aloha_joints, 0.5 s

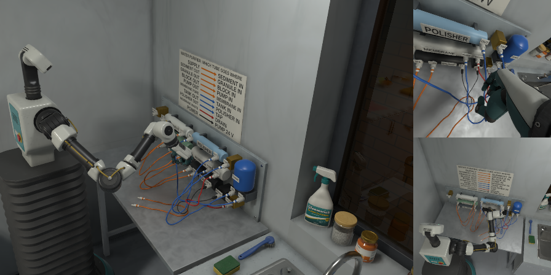R joints 25 49 107 38 -100 47, 480 -464 1074, -2 19 -98, 80 -58 -13, 5, tips 17 32 106, 18 62 108, 7 43 74, -10 40 66, -21 39 59. Torso joints 397. Base. Camera -433 -1691 1970, 59 68 -44, 77 -64 5
[0.441, 0.856, 1.860, 0.662, -1.738, 0.820, 0.06, 0.017, 0.032, 0.106, 0.018, 0.062, 0.108, 0.007, 0.043, 0.074, -0.010, 0.040, 0.066, -0.021, 0.039, 0.059, 0.397, 0.000, 0.000, 0.000]

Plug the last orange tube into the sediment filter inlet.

[0.238, 1.062, 1.966, 1.010, -1.565, 0.415, 0.06, 0.018, 0.032, 0.106, 0.017, 0.062, 0.108, 0.007, 0.043, 0.074, -0.010, 0.040, 0.066, -0.021, 0.039, 0.059, 0.397, 0.000, 0.000, 0.000]
